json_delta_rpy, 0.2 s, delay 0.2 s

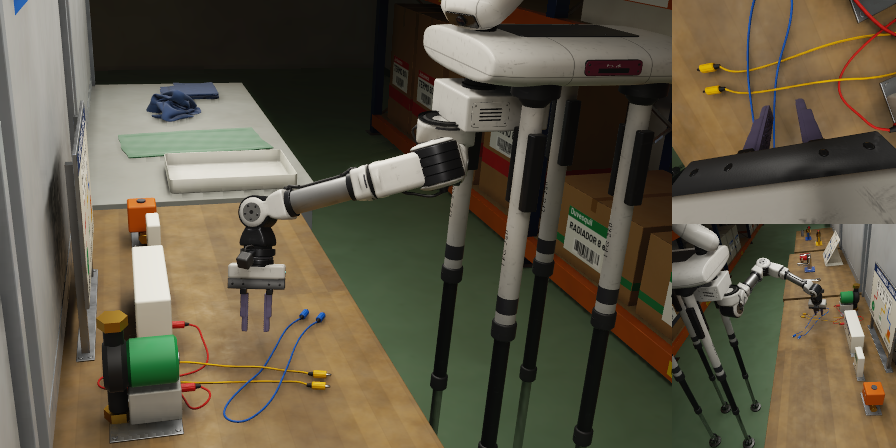R 722 266 82, 9 35 -93, 97 -23 0, 32. Base. Camera 947 1643 848, -25 -90 -37, -97 25 4

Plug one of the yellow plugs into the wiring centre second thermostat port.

{"arm": {"position": {"x": -11.6, "y": 9.8, "z": -0.4}, "rotation": {"roll": 0.0, "pitch": -0.1, "yaw": 8.2}}}
